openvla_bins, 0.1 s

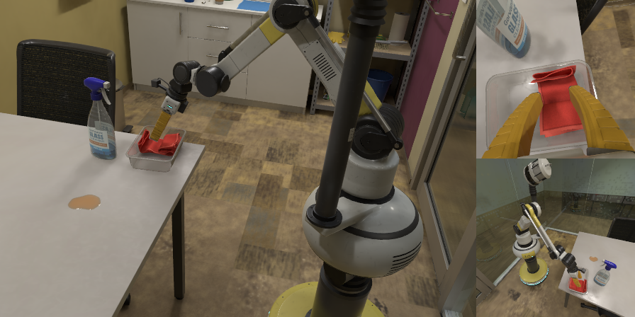R -282 -87 1503, -47 72 51, 11 -53 84, 51. Camera 1570, 6 -84 -54

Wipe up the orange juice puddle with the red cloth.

124 134 133 128 128 128 117
